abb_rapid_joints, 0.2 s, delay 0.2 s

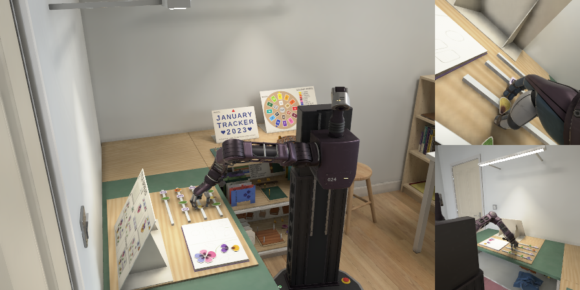R joints 135 67 85 110 -52 -65 -119, -25 -595 828, 5 0 -100, 17 -98 1, 41, tips 12 13 105, 20 66 105, 5 66 106, -8 34 55, -18 33 50. Torso joints 593. Base. Camera 1602 -649 1819, -92 8 -39, 10 99 -3
MoveAbsJ [135.3,66.9,84.8,110.1,-52.2,-64.5,-119.1], vmax, fine, tool0;
g_MoveTo 40.5;
Set_thumb [12.4,12.8,104.6];
Set_index [19.9,65.6,105.4];
Set_middle [5.2,66.2,105.7];
Set_ring [-7.9,33.5,55.1];
Set_little [-18.0,32.8,49.7];
Set_torso [592.7];
Set_base [0.0,0.0,0.0];

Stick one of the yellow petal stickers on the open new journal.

MoveAbsJ [135.4,67.3,84.8,110.1,-51.7,-65.5,-119.8], vmax, fine, tool0;
g_MoveTo 29.9;
Set_thumb [12.4,17.8,104.6];
Set_index [19.9,60.6,105.4];
Set_middle [5.2,60.2,105.7];
Set_little [-17.7,32.8,48.9];
